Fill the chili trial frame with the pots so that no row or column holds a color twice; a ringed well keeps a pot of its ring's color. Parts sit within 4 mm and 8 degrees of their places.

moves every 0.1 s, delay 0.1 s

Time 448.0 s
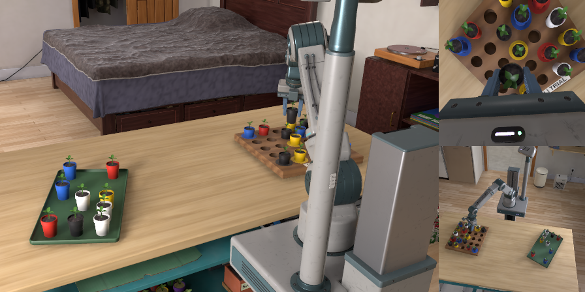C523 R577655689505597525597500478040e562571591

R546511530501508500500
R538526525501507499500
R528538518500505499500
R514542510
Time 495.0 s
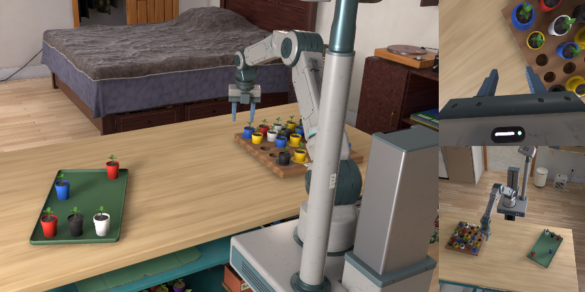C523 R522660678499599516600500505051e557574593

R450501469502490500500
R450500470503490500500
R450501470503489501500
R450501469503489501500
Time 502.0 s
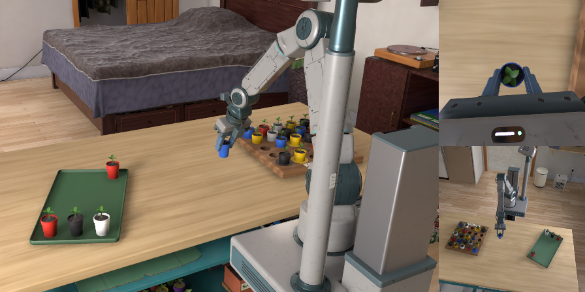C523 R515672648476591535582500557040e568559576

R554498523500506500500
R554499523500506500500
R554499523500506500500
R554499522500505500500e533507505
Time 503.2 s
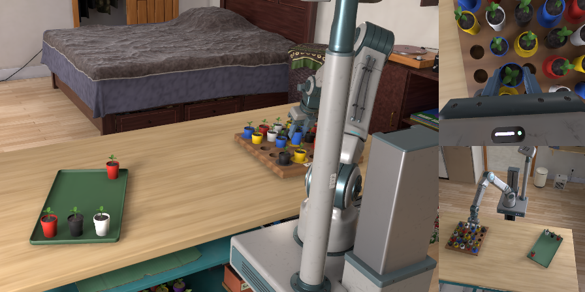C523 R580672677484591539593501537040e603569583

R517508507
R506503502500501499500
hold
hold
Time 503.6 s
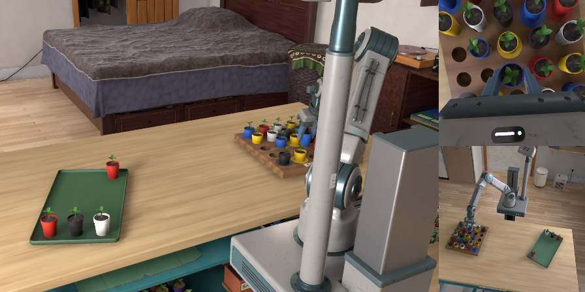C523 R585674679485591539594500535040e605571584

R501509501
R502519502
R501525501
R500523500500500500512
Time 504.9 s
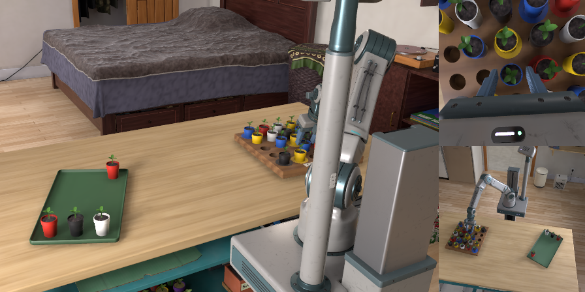C523 R585674680485591539594500535052e604570584

R476456493499498500500
R460469488499498500500e481483486
R448484485499497500500
R444495484498497499500
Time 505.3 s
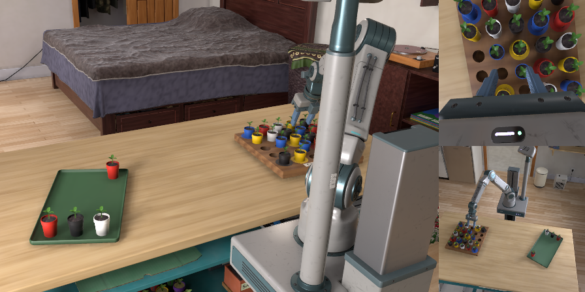C523 R573658676484591539593500537052e597563577

R443501484498497499500
R443502484498497499500
R444502483498497500500
R444502484498496500500
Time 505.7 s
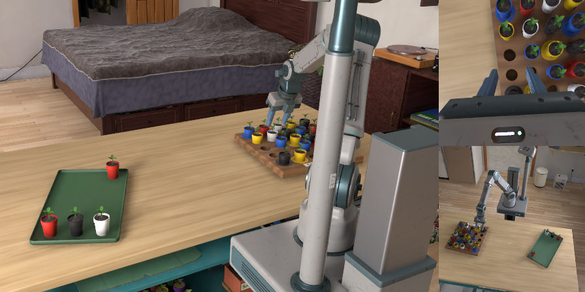C523 R550658669484592536591500541052e585560576

R444503484498496499500
R444503484499497499500
R444502483499497499500
R443502483498497499500e476503505
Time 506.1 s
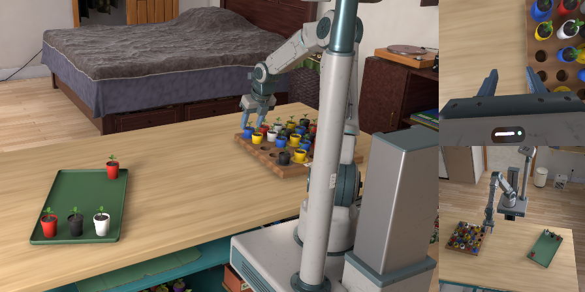C523 R527659661483593533589500545052e573559577

R444502484498497499500
R444503485499497500500
R444503484499496500500
R443503483498496499500
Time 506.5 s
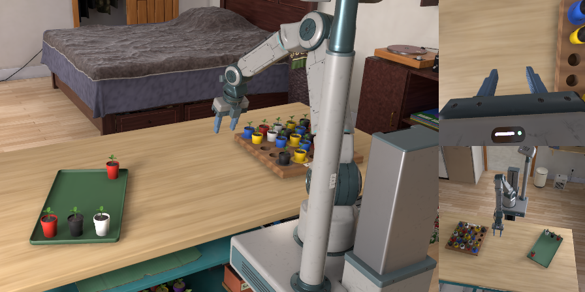C523 R507660655483594530587500549052e566561579

R443502484498497499500
R444502484499497500500
R444502484499497500500
R444502484499496499500
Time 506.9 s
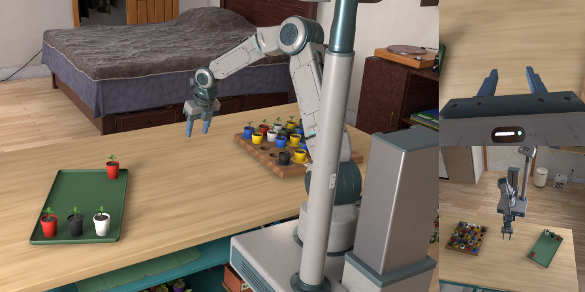C523 R483661648483595527585500553052e553565581

R443503484499496499500e468518509
R444502484499497499500
R444502485498497500500
R443502484498497500500
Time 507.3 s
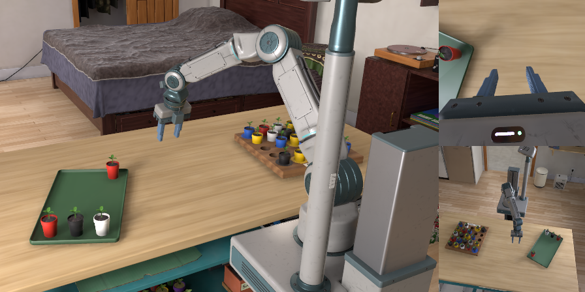C523 R458662639483595524582500557052e536574584

R443503484499497499500
R444503484499497499500
R445507484499496500500
R448511485499496500500
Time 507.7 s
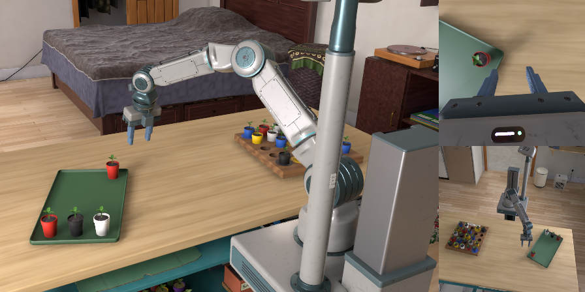C523 R434664632484596521579500561052e519586583

R459518488
R472522492500499500500
R487516497
hold
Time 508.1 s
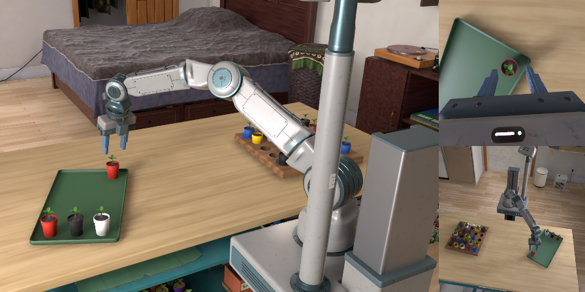C523 R419671627484597520577500563052e508598581

hold
hold
hold
hold
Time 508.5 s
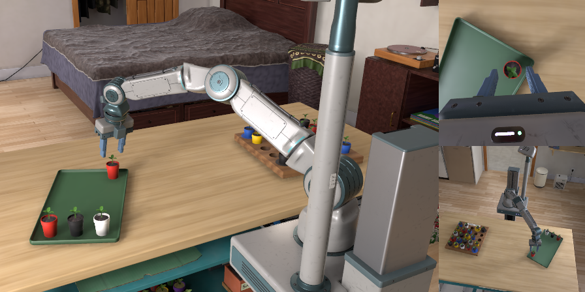C523 R419672627483596520577500563052e508598581

R501519499
R501536499
R501539499
R500526500e498512506
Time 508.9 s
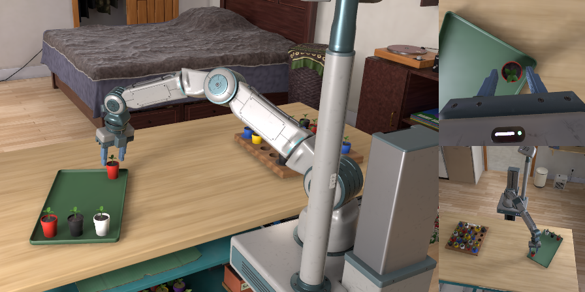C523 R419683627483597520577500563052e507601582

R501513499
R501505500
hold
R500499500500500500460
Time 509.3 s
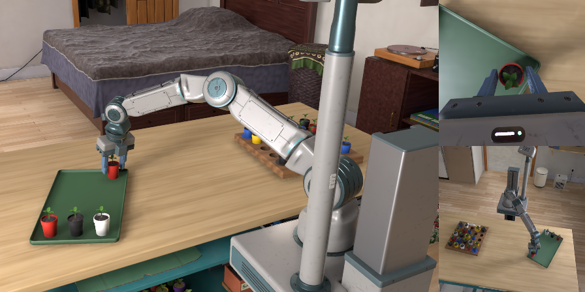C523 R419686627483596520577500563052e507603583

R500500501500500500460
R500500500500500500460
R500500500500499500490
R500500500499500500490
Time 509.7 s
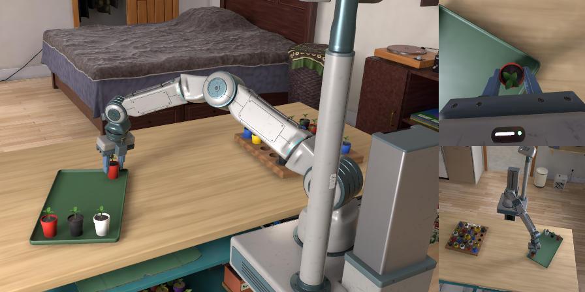C523 R419686627483596520577500564040e507603583

R500500500499500500490
hold
hold
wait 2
R509487501500502500500
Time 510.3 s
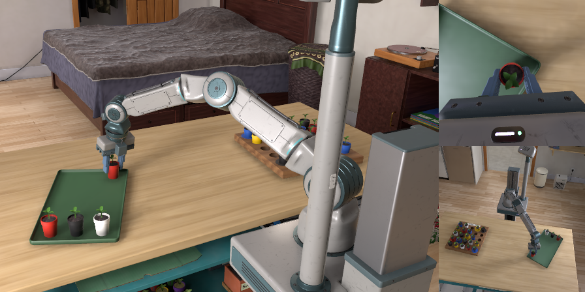C523 R419686627483597519577501564040e507603584

R520475503500503500500
R536472508501506500500
R549481510500508499500
R556488511500510499500
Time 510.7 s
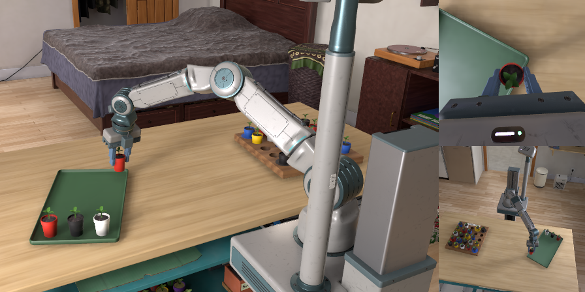C523 R429678629484596521581500559040e517590584

R558490511500510500500
R557492510499510500500
R557492511499510499500
R557492511500510499500e533476497
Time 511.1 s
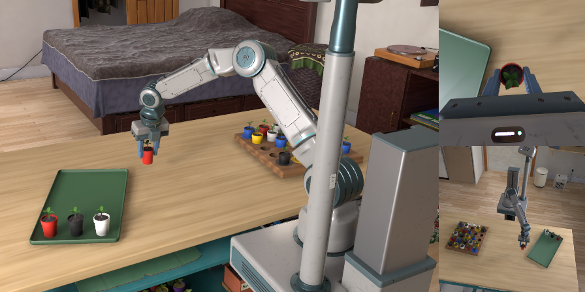C523 R453674634487597523588501547040e531576583

R557492511500510500500e533477496
R557492511500510500500
R557492511500510499500
R556492511500509499500
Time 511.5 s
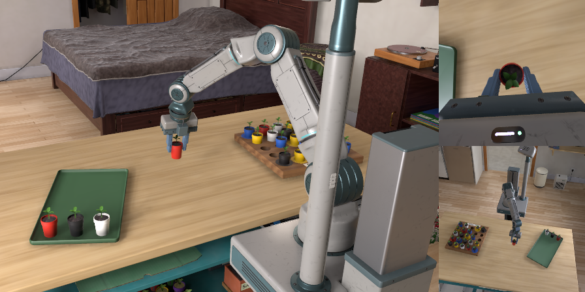C523 R476671640491596525594501534040e544567580

R557492511499509499500
R558492511499510500500
R557492511500510500500
R556492511500510500500
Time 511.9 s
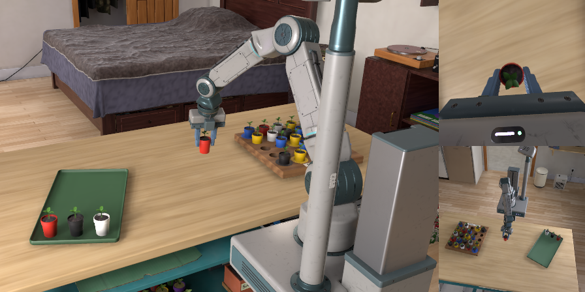C523 R500668645494597525598500521040e555561576

R556492511500510500500
R557492511500510499500e525492492
R557492511500510499500e524493493
R557492511500510500500
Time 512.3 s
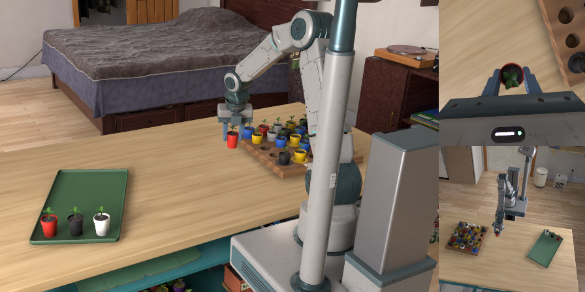C523 R523664650498597526600500507040e565558573

R557492511500510500500
R557492510500510500500
R557492511500510500500
R557492511500510499500
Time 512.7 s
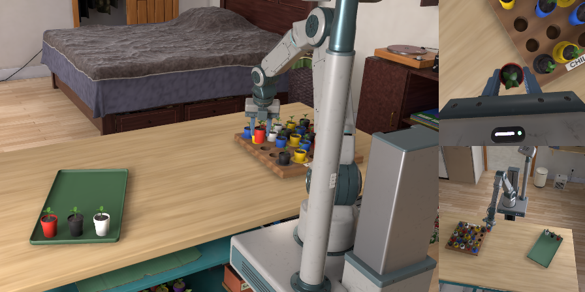C523 R546661655501597526600501492040e573556571

R557492511500510499500
R556493511500509500500
R556493511500509500500
R557497511500510500500
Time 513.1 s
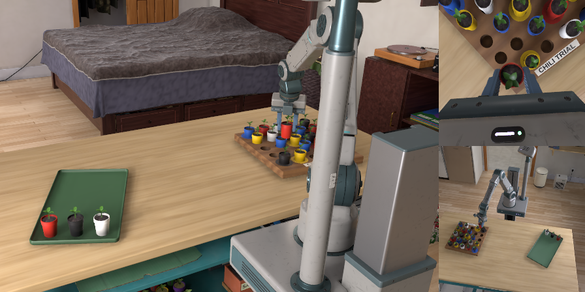C523 R570658660505597525598500479040e579556571

R555504510500510500500
R546520509500508500500
R534534507500506499500e516515520
R517541503e511515521
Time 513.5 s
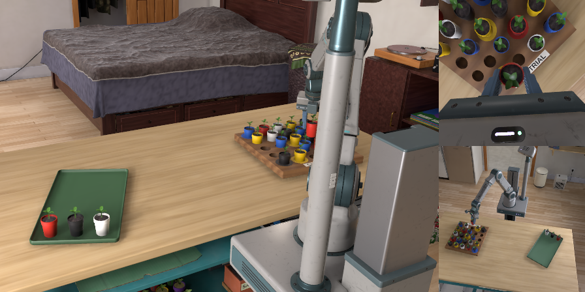C523 R590662665508597524594500467040e586560577

R506536501
R500521500501500500500
hold
R500500499
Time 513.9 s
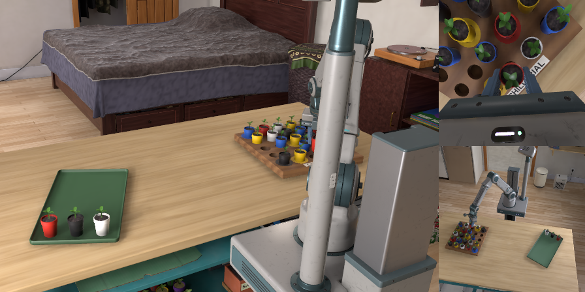C523 R593675665509597524594500465040e587563582

hold
R499501500
R498509499
R497518498
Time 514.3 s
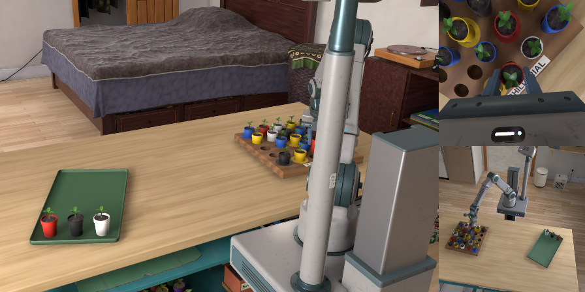C523 R593675665509597524594500465040e587563582

R497523498
R498522499500500500512
R500513500
R500505500
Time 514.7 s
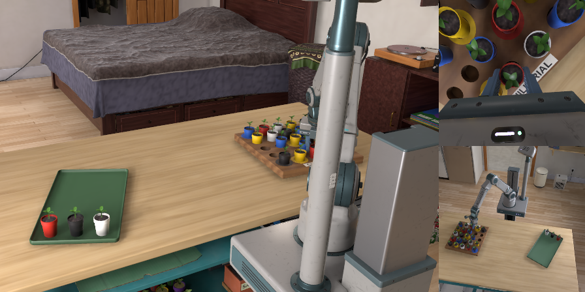C523 R592684664509597524594500465052e586567586

R500500500
hold
hold
R500482500
R499463499
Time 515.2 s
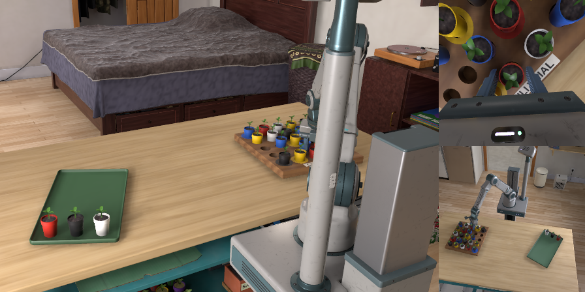C523 R592684665509597524594500465052e586567586

R495449496500499500500
R488450491499497501500
R473460483498494501500
R461475473498492501500
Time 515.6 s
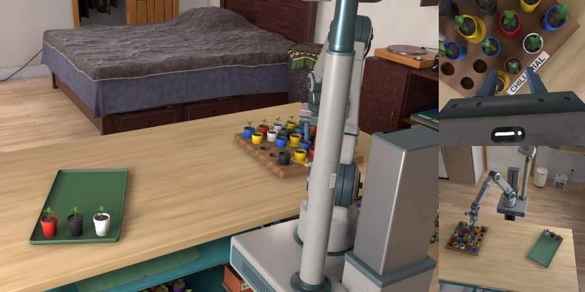C523 R589664662508597524595500468052e584557573

R453489468498491500500
R451497466498490500500
R451500466497490500500
R451501466497490501500
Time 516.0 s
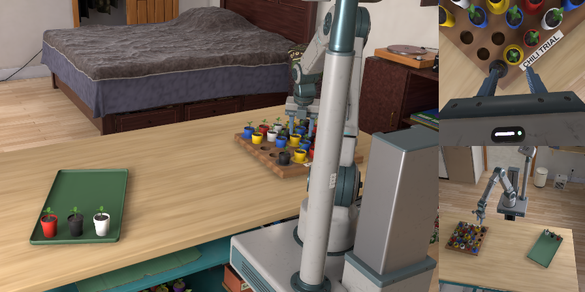C523 R570660648505597522598500481052e577552563

R451502466497490501500
R452502466498490501500
R452501466498490500500
R451501466497490500500
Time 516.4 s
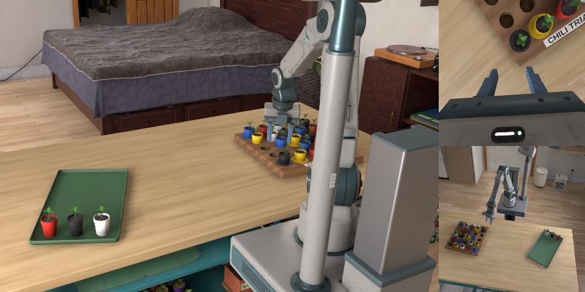C523 R550661634501598520600500495052e572549555

R451502466497490500500
R451502466497490500500e493498492
R452501465497490500500
R452501466498490500500
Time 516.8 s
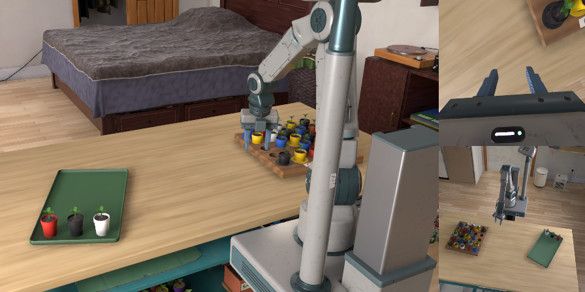C523 R530661619499599516600499509052e568548551

R451502466498489501500
R452502466497489500500
R452501466497490500500
R452501467498490500500
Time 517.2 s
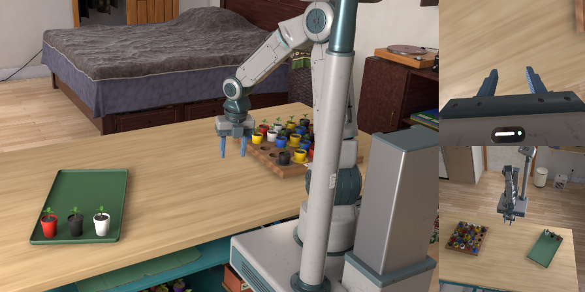C523 R511662604497599513597500524052e563549551

R451501466498490500500
R451502466497490500500
R452502467497490500500
R452501467498490499500
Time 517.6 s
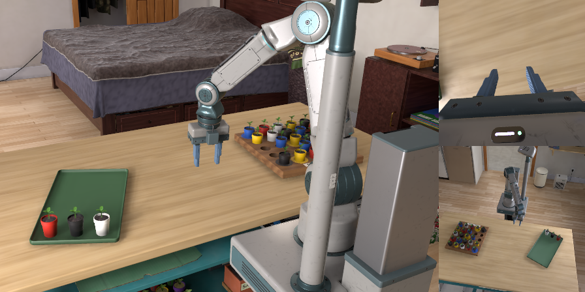C523 R491662590496600509593500537052e555551555

R452501466498490499500e476511515
R451501466498490499500e473513515
R452501467498490500500e470514513
R452501466498490500500
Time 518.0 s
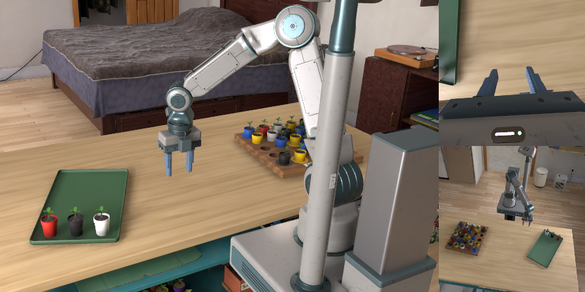C523 R471663575497600506587500550052e544556560

R452501466498490500500
R452501466498490499500
R452501466498490499500
R452503466498489499500
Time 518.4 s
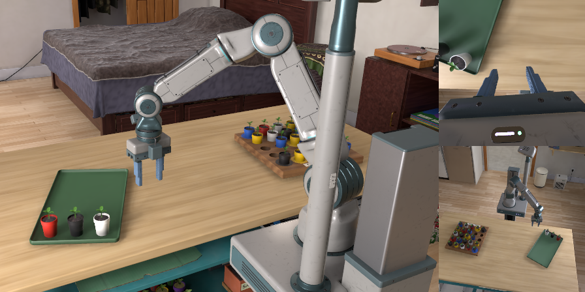C523 R452663560498600503578500562052e528564562

R452506467498490499500
R454510469498491499500e459531498
R464517475499493500500e466529499
R477521483499495500500e475523499
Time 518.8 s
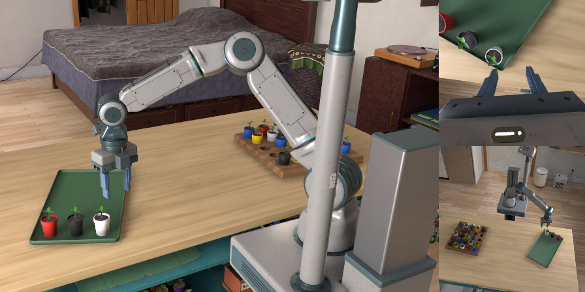C523 R433667546500600500569500572052e512576560

R490515492
R497506498500499501500
hold
hold
